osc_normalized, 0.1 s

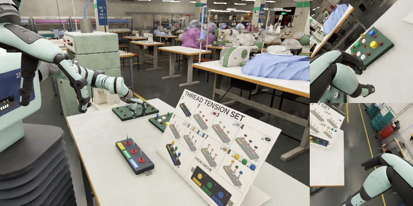R 467 -309 1225, 0 0 -100, 100 0 0, 81, tips 13 -10 103, 18 89 104, 3 90 105. L 438 346 897, 3 2 -100, -68 -73 -3, 34, tips 12 -16 105, 20 -63 105, 5 -63 105. Base. Camera 664 -575 1336, -14 92 -37, 99 15 -1

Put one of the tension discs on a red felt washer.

[0.000, 0.000, 0.000, 0.000, 0.000, 0.000, -1.00, 0.000, 0.000, 0.000, 0.000, 0.000, 0.000, 0.000, 0.000, 0.000, -0.051, 0.141, 0.004, -0.003, 0.004, 0.056, 0.13, 0.000, 0.000, 0.000, 0.000, 0.000, 0.000, 0.000, 0.000, 0.000, 0.000, 0.000, 0.000]
